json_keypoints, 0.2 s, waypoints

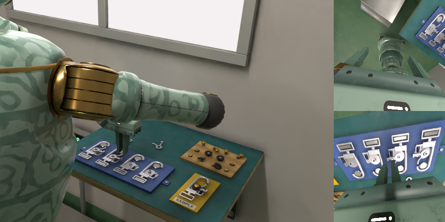R 398 -194 52, 0 0 -100, 24 97 0, 12. L 318 99 199, 0 0 -100, 1 -100 0, 110. Camera -477 -493 629, 89 16 -42, 21 -98 6
{"right": {"points": [397.6, -194.6, 172.3, 394.0, -209.8, 52.3, 401.5, -179.1, 52.3]}, "left": {"points": [318.6, 99.4, 319.0, 318.7, 34.4, 199.0, 317.9, 164.4, 199.0]}}

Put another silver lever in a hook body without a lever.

{"right": {"points": [424.1, -191.7, 180.8, 423.7, -208.8, 60.8, 424.7, -174.2, 60.9]}, "left": {"points": [318.9, 99.4, 318.9, 318.9, 34.5, 198.9, 318.2, 164.5, 198.9]}}
